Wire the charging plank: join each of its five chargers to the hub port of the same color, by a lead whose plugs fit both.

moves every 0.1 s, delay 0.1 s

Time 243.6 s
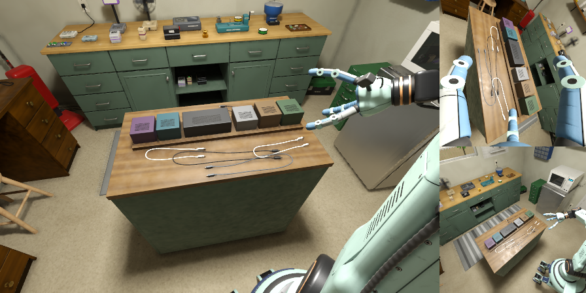C549 R561582355427552545541482589142t500418647i571541647m429541647e550514273

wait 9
Rt500501500i499499500m501499500
Rt500503500i494497501m506497501
Rt500521506i478488506m522488506
Rt500532507i478488505m522488505
Rt500532506i478487504m522487504
Rt500536500i478487501m522487501
Rt500538493i479487499m521487499
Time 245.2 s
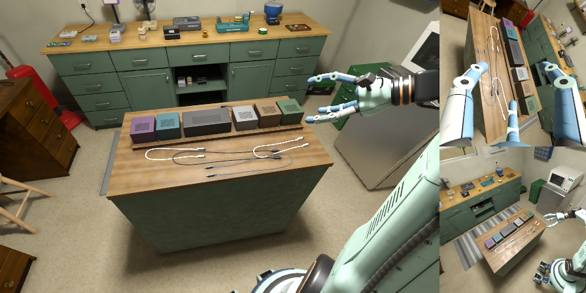C549 R561582355427552545541482589094t500448654i549528652m451528652e550514273

Rt500538487i479488497m521488497
Rt500536482i480488495m520488495
Rt500532477i485492495m515492495
Rt500527475i491495497m509495497
Rt500522476
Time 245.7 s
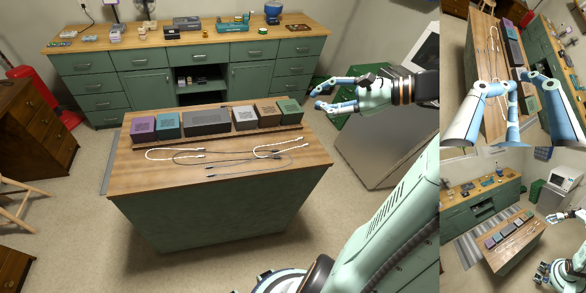C549 R561582355427552545541482589016t500505635i519511648m481511648e550514273

Rt500515480
Rt500508484
B500498498
Rt500500495 B501493496
Rt500499496 B501488493
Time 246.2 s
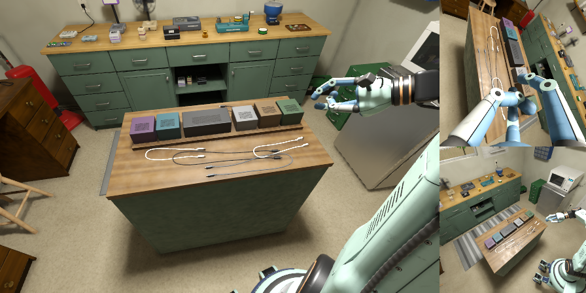C549 R561582355427552545541482589026t500528604i515509647m485509647e551514273

Rt500499496 B501484490
B502480487
B502475484
B502472482
B503470481
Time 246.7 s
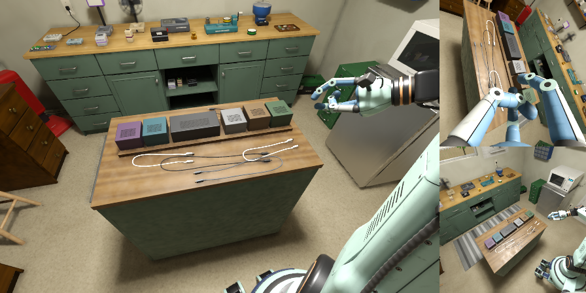C549 R562582355427552545541482589025t500527599i515509647m485509647e551514273

Rt500500501 B503467479
B503465478
Rt500501502 B503463477
Rt500501502 B503464477
Rt500501502 B502464477
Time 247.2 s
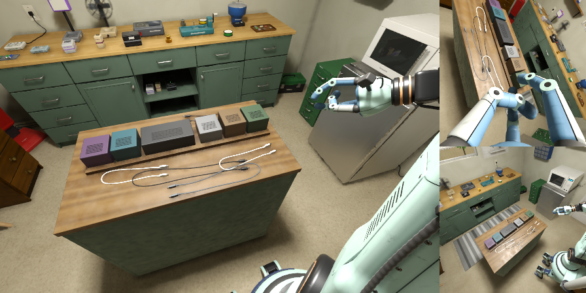C549 R561582355427552545541482589026t500528600i515509647m485509647e550514273

B502464477
B503465478
B503467479
B502469480
B502473482
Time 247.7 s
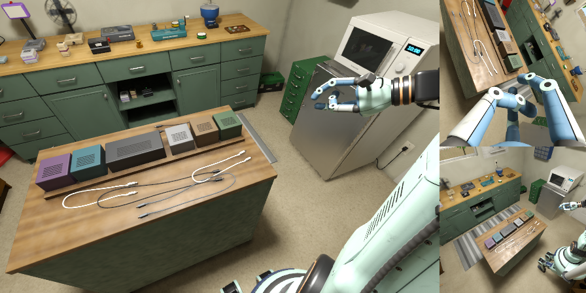C549 R561582355427552544541482589026t500529602i515509647m485509647e550514273

B502477485
B502480488
B502484490
B501489493
B500494496
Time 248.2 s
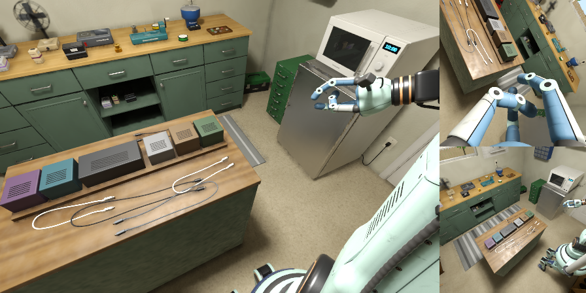C549 R561582355427552544541482589026t500529602i515509647m485509647e550514273

hold
B500499501
B500497502
B500495504
B500494505
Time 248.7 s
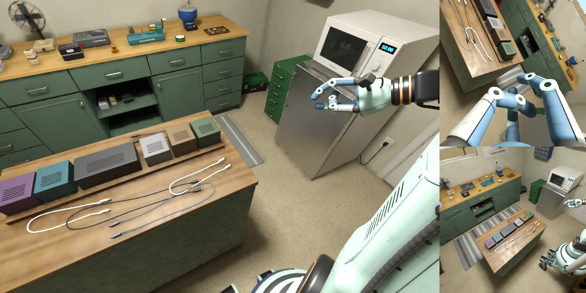C549 R562582355427552545541482589026t500529602i515509647m485509647e551514273

B500493507
B500491508
B501490510
B501488511
B500487513
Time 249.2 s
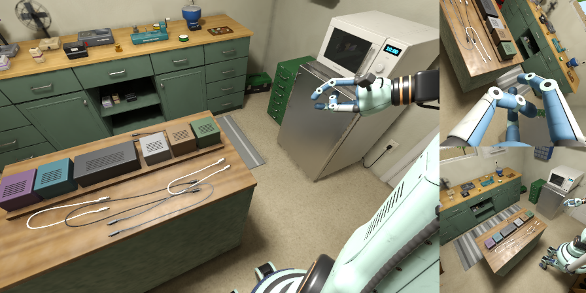C549 R561582355427552545541482589026t500529602i515509647m485509647e550514273

B500486514
B500484515
B500482517
B500481518
B501480520
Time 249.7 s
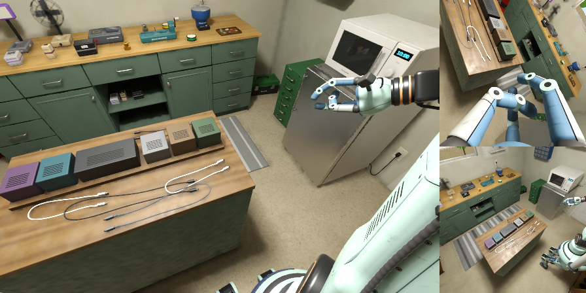C549 R561582355427552545541482589026t500529602i515509647m485509647e550514273

B501479521
B500477522
B500476523
B501475524
B501473526
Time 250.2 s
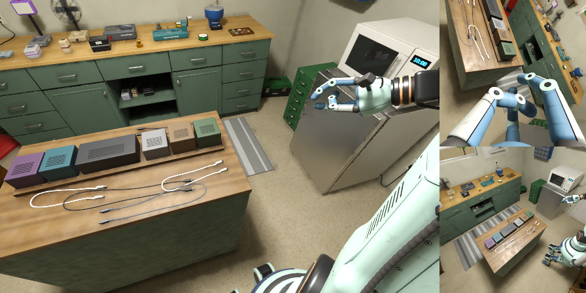C549 R561582355427552545541482589026t500529602i515509647m485509647e550514273

B501472526
B500472527
B500470529
B501469530
B501468531
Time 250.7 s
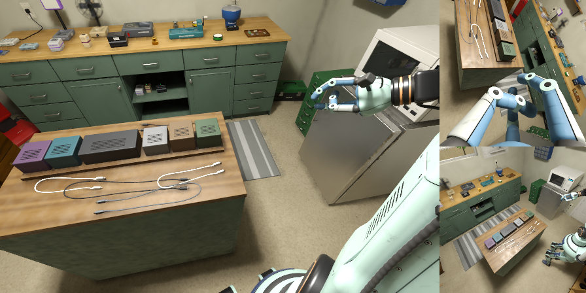C549 R561582355427552545541482589026t500529602i515509647m485509647e551514273

B501467532
B501467532
B501466532
B501464534
B501464535
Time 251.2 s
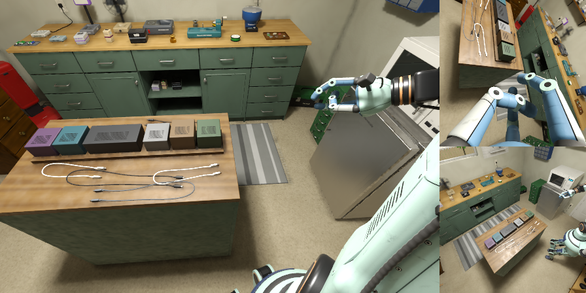C549 R561582355427552545541482589026t500529602i515509647m485509647e551514273

B501463536
B502462536
B502462537
B501462537
B501462537
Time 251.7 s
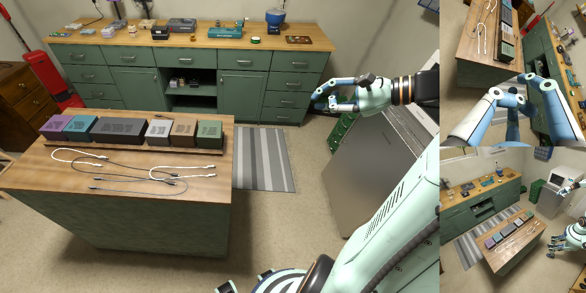C549 R561582355427552545541482589026t500529602i515509647m485509647e550514273

B501460538
B501461538
B502460539
B502460538
B501459539
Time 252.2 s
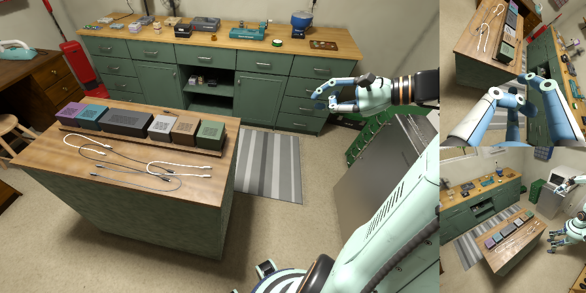C549 R561582355427552545541482589026t500529602i515509647m485509647e550514273

B501459539
B502459540
B502459540
B501460539
B501459539
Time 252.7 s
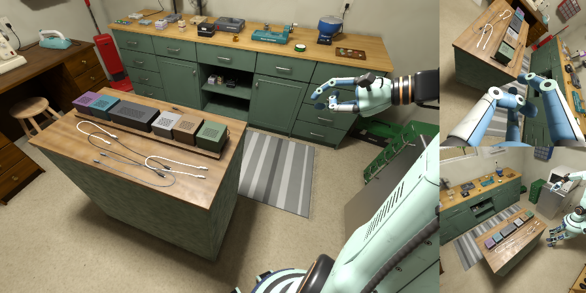C549 R561582355427552545541482589026t500529602i515509647m485509647e550514273

B501460539
B502459539
B502460538
B501461537
B501461538
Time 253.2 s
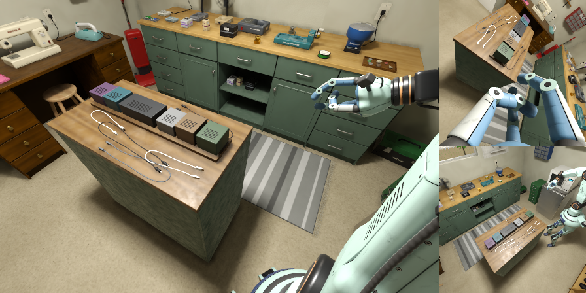C549 R561582355427552545541482589026t500529602i515509647m485509647e550514273

B501461538
B502462537
B502462536
B501463535
B501464535
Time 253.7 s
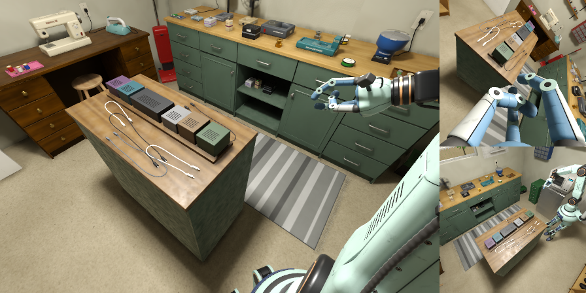C549 R561582355427552545541482589026t500529602i515509647m485509647e550514273

B501465534
B501466533
B501466532
B501466532
B501468531
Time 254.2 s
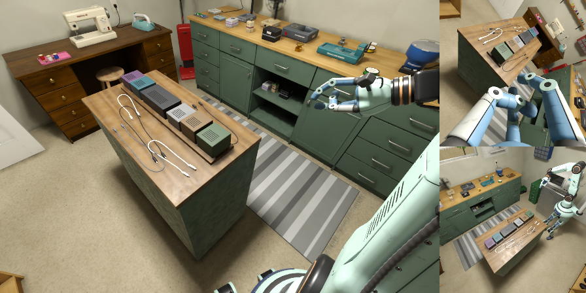C549 R561582355427552545541482589026t500529602i515509647m485509647e551514273

B501469531
B501470529
B500471528
B500472527
B501473526
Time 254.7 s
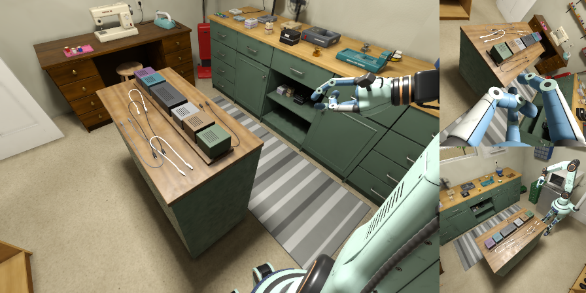C549 R561582355427552544541482589026t500529602i515509647m485509647e550514273

B501474525
B501476523
B500477522
B500479521
B500480520
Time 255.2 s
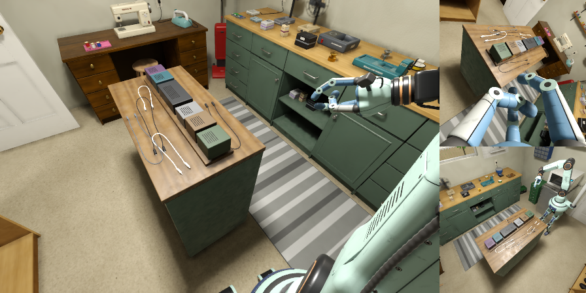C549 R561582355427552544541482589026t500529602i515509647m485509647e550514273

B501481518
B501482517
B500483516
B500485514
B500487512
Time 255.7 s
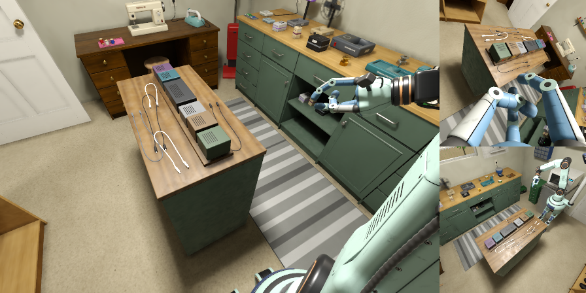C549 R561582355427552544541482589026t500529602i515509647m485509647e550514273

B500489511
B500490510
B500491509
B500492507
B500494506
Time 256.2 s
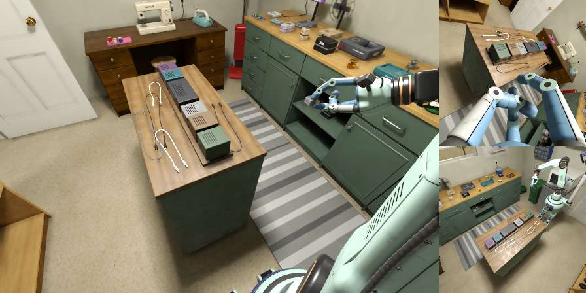C549 R561582355427552544541482589026t500529602i515509647m485509647e550514273

B500496504
B500497503
hold
hold
B500499501
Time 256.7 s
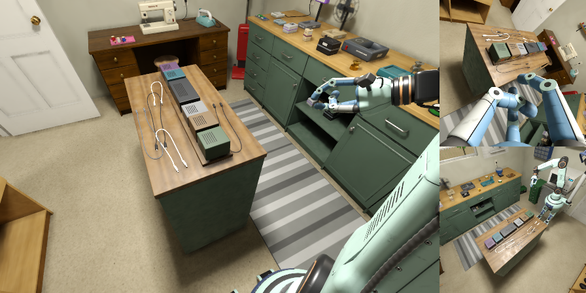C549 R561582355427552544541482589026t500529602i515509647m485509647e550514273

B500497503
B500494505
B500493507
B500492508
B500490509
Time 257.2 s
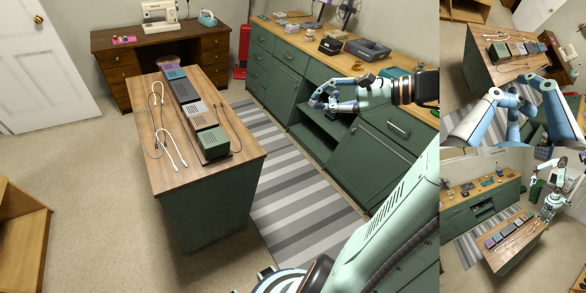C549 R561582355427552545541482589026t500529602i515509647m485509647e550514273

B500489511
B500487512
B500486513
B500484515
B501483517
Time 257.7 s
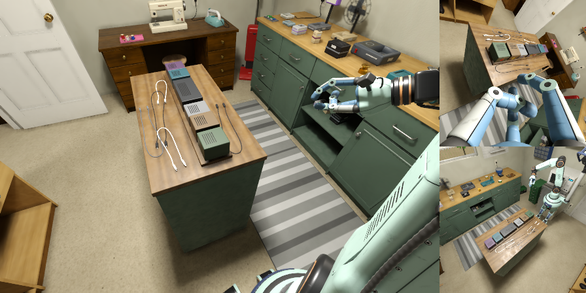C549 R561582355427552545541482589026t500529602i515509647m485509647e550514273

B501482518
B500480519
B500479520
B500477522
B501476523
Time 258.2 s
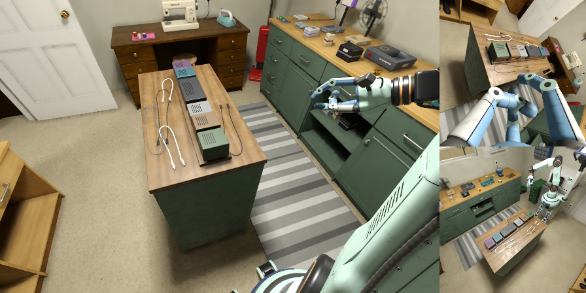C549 R561582355427552545541482589026t500529602i515509647m485509647e550514273

B501475523
B501474525
B500473526
B500472527
B501470529
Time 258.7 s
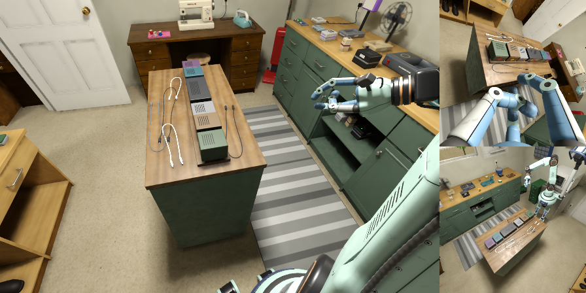C549 R561582355427552545541482589026t500529602i515509647m485509647e550514273

B501469530
B501468530
B501468531
B501467532
B501466533
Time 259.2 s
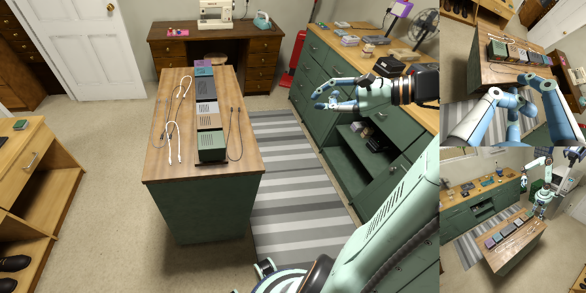C549 R561582355427552545541482589026t500529602i515509647m485509647e550514273

B501465534
B501464535
B501463535
B501462536
B502462536
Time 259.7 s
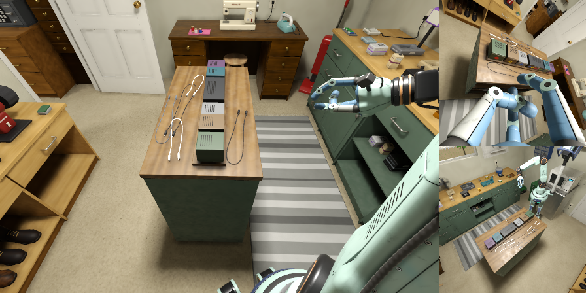C549 R561582355427552545541482589026t500529602i515509647m485509647e550514273

B502461537
B501461538
B501461538
B501461537
B502460538
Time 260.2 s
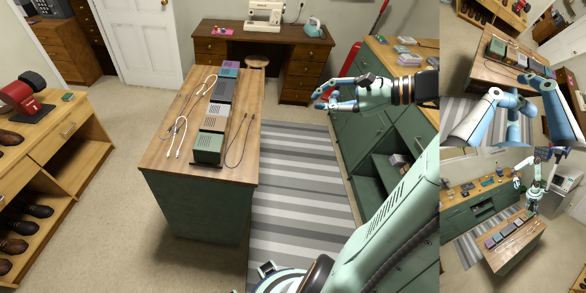C549 R561582355427552545541482589026t500529602i515509647m485509647e550514273

B502460539
B501460539
B501459539
B501459539
B502459539
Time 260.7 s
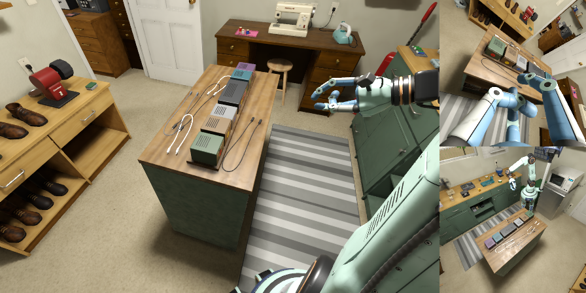C549 R561582355427552545541482589026t500529602i515509647m485509647e550514273

B502459539
B501459539
B501460539
B502460539
B502459539
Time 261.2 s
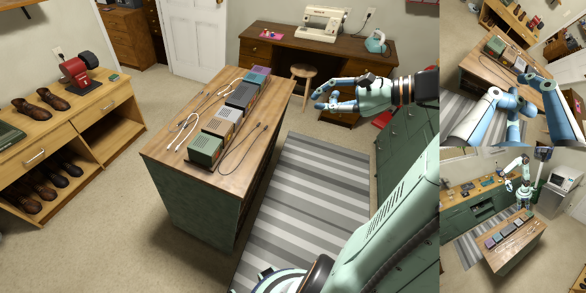C549 R561582355427552545541482589026t500529602i515509647m485509647e550514273

B501460538
B501461537
B501462537
B501463536
B501463536
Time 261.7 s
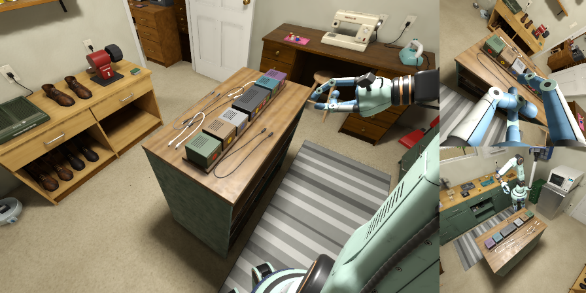C549 R561582355427552545541482589026t500529602i515509647m485509647e550514273

B502463536
B501463535
B501464534
B501465533
B501466532
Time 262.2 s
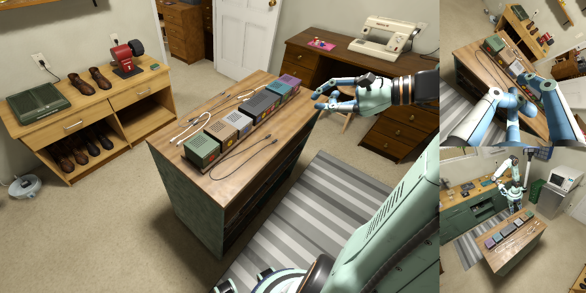C549 R561582355427552545541482589026t500529602i515509647m485509647e550514273

B501467532
B501469530
B501469530
B501470529
B501471528
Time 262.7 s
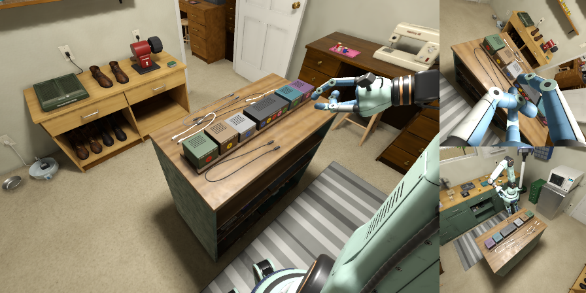C549 R561582355427552545541482589026t500529602i515509647m485509647e550514273

B500472526
B500474525
B501475524
B501475524
B500477522
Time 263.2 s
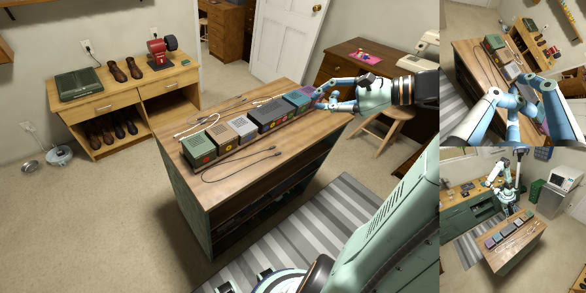C549 R561582355427552545541482589026t500529602i515509647m485509647e550514273

B500478521
B501480519
B501482518
B500483517
B500484515
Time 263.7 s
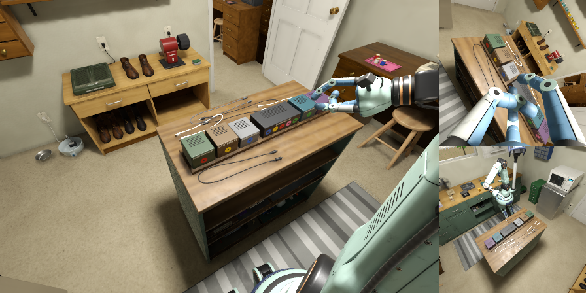C549 R561582355427552544541482589026t500529602i515509647m485509647e550514273

B500485514
B500487513
B500488512
B500490510
B500491508
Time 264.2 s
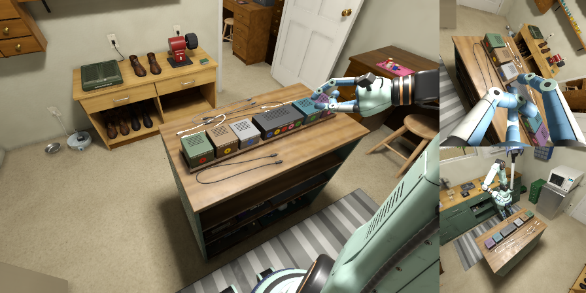C549 R561582355427552544541482589026t500529602i515509647m485509647e550514273

B500493506
B500494505
B500496504
B500497503
hold
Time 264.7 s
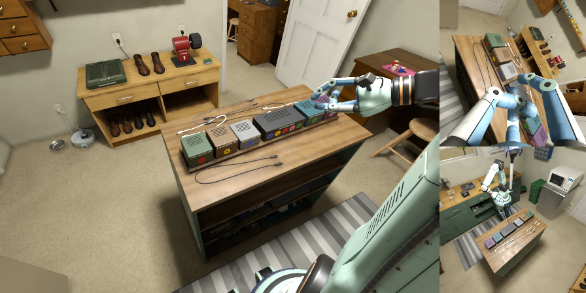C549 R561582355427552544541482589026t500529602i515509647m485509647e550514273

B501497500
B502493500
B503487500
B505481500
B506477500
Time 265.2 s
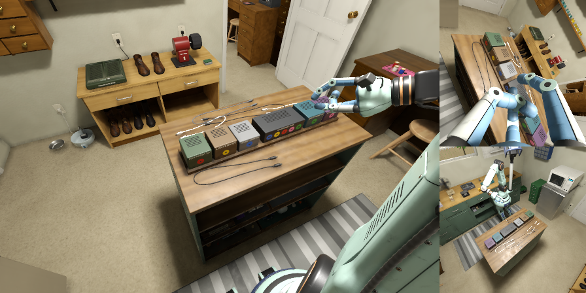C549 R562582355427552545541482589026t500529602i515509647m485509647e551514273

B507473500
B508469500
B509467500
B509465500
B509464499
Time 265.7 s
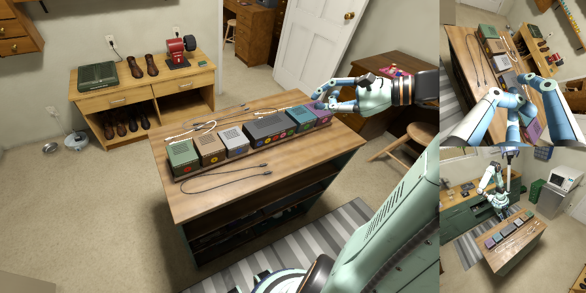C549 R561582355427552545541482589026t500529602i515509647m485509647e550514273

B509465499
B509466500
B509468500
B508472500
B506476500
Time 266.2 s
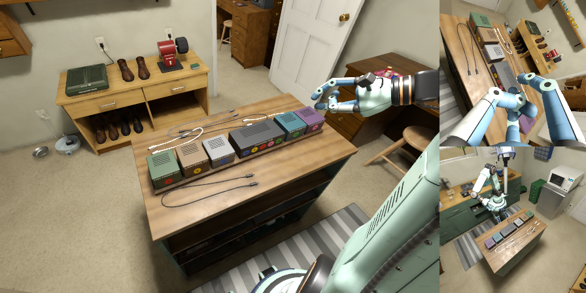C549 R561582355427552544541482589026t500529602i515509647m485509647e550514273

B505480500
B504484500
B503489500
hold
hold
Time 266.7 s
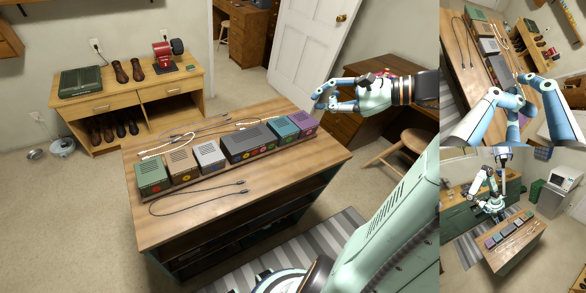C549 R561582355427552544541482589026t500529602i515509647m485509647e550514273

hold
hold
hold
hold
hold
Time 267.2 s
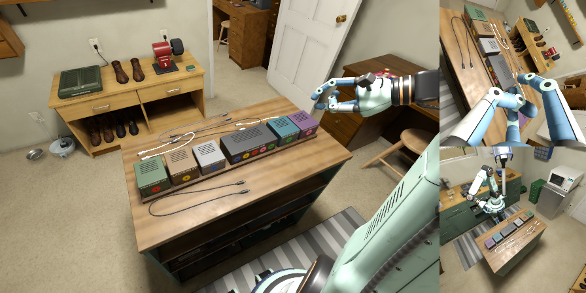C549 R561582355427552545541482589026t500529602i515509647m485509647e550514273

R478501504498500500500
R457504508496500499500
R450509509493501498500
R450514508491501498500
R454518508490501498500
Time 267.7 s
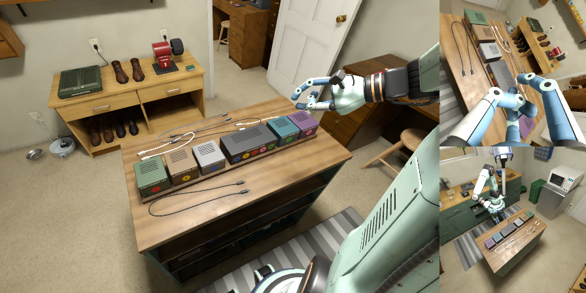C549 R547584358428556541542487590026t500529602i515509647m485509647e545513270

R454521508489501498500
R454523508488501498500
R453524508488502497500
R454523509487502497500
R454523509486501497500
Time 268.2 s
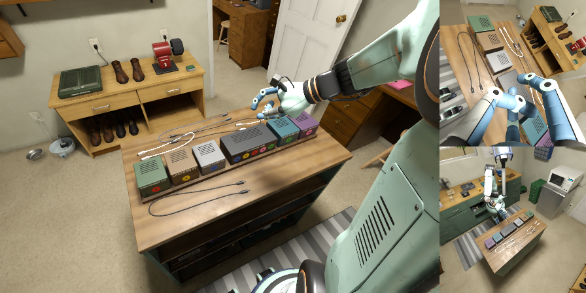C549 R521596362432566530543504590026t500529602i515509647m485509647e541513271

R455523509486502497500
R454524509485502497500
R454523509485502497500
R455523509485502497500
R454524509485502498500
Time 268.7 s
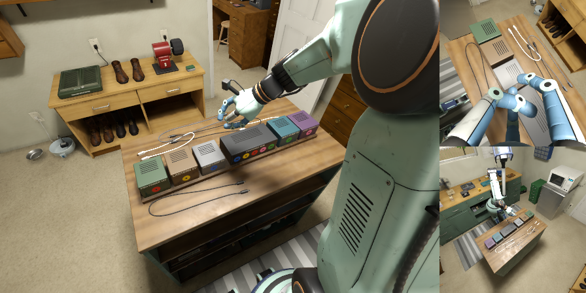C549 R496609366437576512547525585026t500529602i515509647m485509647e537517284

R455523509485501498500
R454523509485501497500
R454524509486502497500
R454524508486502498500
R456523509486502498500
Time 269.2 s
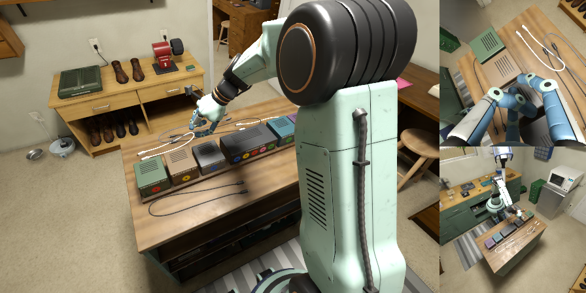C549 R471622370442581491551545573026t500529602i515509647m485509647e527529303

R456524509487502498500
R455524509488502498500
R455525508488502498500
R456527508488502499500
R458530508490501499500
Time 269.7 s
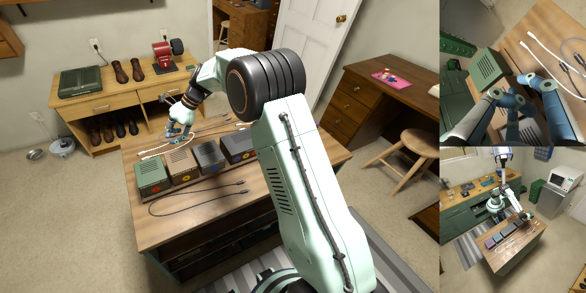C549 R446635374445579472556559558026t500529602i515509647m485509647e512550319

R462532508491501499500
R470538506492502499500
R480541504494502500500
R491527502497501501500
R497509501
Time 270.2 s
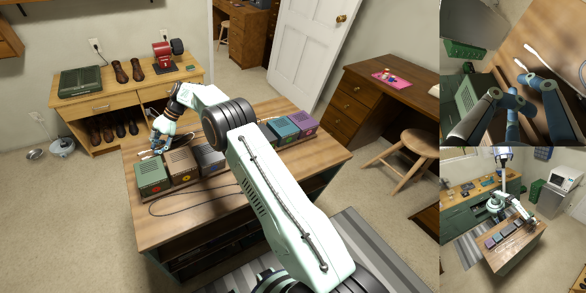C549 R428654377447575460559566546026t500529602i515509647m485509647e500581329

hold
hold
hold
R499501500
R497502499
